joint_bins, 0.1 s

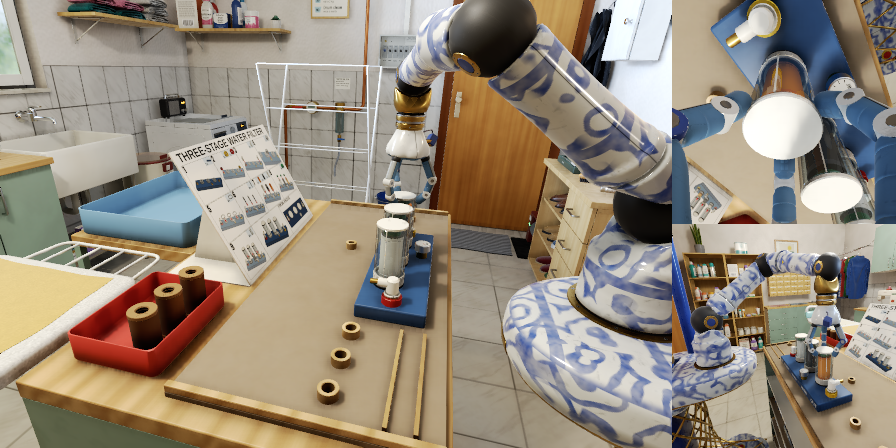R joints -23 52 -84 104 53 76 165, 435 -228 157, 0 -1 -100, -51 86 0, 51, tips 0 -34 146, 29 16 146, -29 17 146. Torso joints 557. Base. Camera 349 614 422, 26 -89 -37, -96 -28 2

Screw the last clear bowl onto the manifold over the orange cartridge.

127 129 127 129 129 128 130 66 128 128 128 128 128 128 128 128 128 128 128 128 128
